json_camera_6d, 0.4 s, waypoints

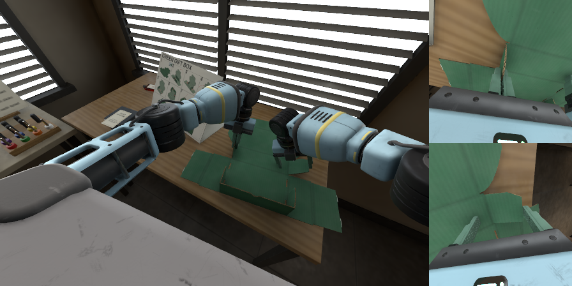R 308 84 594, 43 71 56, 83 -8 -55, 93. L 86 8 641, -10 83 55, 94 26 -23, 3. Base. Head 22 48. Camera 537, 0 -67 -74
{"right": {"position": [0.308, 0.084, 0.594], "rotation": [0.344, -0.705, 0.621, 0.832, -0.077, -0.549], "gripper": 0.093}, "left": {"position": [0.086, 0.008, 0.641], "rotation": [0.334, -0.489, 0.806, 0.937, 0.264, -0.228], "gripper": 0.003}, "base": [0.000, 0.000, 0.000], "head": [0.383, 0.839]}

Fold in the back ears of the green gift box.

{"right": {"position": [0.325, 0.085, 0.585], "rotation": [0.347, -0.701, 0.623, 0.928, 0.161, -0.335], "gripper": 0.101}, "left": {"position": [0.086, 0.006, 0.642], "rotation": [0.335, -0.490, 0.805, 0.937, 0.267, -0.227], "gripper": 0.005}, "base": [0.000, 0.000, 0.000], "head": [0.383, 0.839]}
